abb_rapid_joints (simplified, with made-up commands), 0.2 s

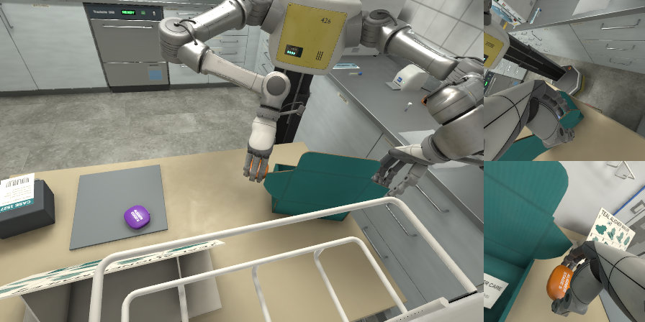R joints 73 47 -80 115 42 -82 95, 666 -98 142, 0 0 -100, 99 -10 0, 68, tips 12 8 134, 26 92 135, 7 93 135, -12 87 132. L joints 78 50 -60 77 108 -103 -137, 704 246 206, 34 -20 -92, 94 6 33, 34, tips 14 -26 134, 25 -75 136, 7 -76 135, -11 -77 131. Torso joints 808. Base. Camera 1180 -131 686, -70 -3 -72, -16 98 12
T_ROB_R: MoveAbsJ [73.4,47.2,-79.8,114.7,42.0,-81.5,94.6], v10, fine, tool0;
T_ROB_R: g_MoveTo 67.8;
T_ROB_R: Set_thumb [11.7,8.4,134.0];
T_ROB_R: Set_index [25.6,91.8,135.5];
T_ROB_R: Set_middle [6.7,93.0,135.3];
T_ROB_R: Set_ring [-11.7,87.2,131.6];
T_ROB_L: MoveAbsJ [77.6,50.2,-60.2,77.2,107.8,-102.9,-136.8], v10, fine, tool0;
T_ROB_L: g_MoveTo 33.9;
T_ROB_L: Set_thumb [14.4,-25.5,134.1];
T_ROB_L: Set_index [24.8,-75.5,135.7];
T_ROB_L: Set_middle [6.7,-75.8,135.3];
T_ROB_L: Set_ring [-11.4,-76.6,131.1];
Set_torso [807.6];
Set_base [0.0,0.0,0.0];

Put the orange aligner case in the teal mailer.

T_ROB_R: MoveAbsJ [75.3,41.0,-80.5,113.2,42.1,-80.4,92.8], v400, fine, tool0;
T_ROB_R: g_MoveTo 53.2;
T_ROB_R: Set_thumb [10.6,26.2,132.9];
T_ROB_R: Set_index [24.4,82.3,135.0];
T_ROB_R: Set_middle [6.6,86.2,134.6];
T_ROB_R: Set_ring [-11.5,85.2,131.4];
T_ROB_L: MoveAbsJ [77.4,50.2,-60.3,77.3,107.7,-102.8,-136.8], v10, fine, tool0;
T_ROB_L: g_MoveTo 33.8;
T_ROB_L: Set_thumb [14.2,-25.3,134.1];
T_ROB_L: Set_index [24.8,-75.6,135.7];
T_ROB_L: Set_middle [6.7,-75.9,135.3];
T_ROB_L: Set_ring [-11.4,-76.8,131.2];
Set_torso [809.7];
Set_base [-0.1,0.0,0.0];
